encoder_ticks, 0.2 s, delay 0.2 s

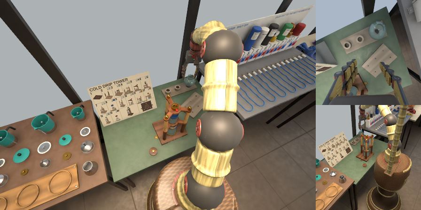R joints 28 31 21 68 0 61 -7, 644 -329 258, -2 1 -100, -36 -93 0, 68. Torso joints 241. Base. Head -23 55. Camera 45 159 962, 53 -22 -82, -39 -92 0
2370,2400,2286,2822,2050,2741,1964,68,241,0,0,2048,1788,2672

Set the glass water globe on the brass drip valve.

2391,2592,2225,2638,2048,2786,1944,68,241,0,0,2048,1788,2672
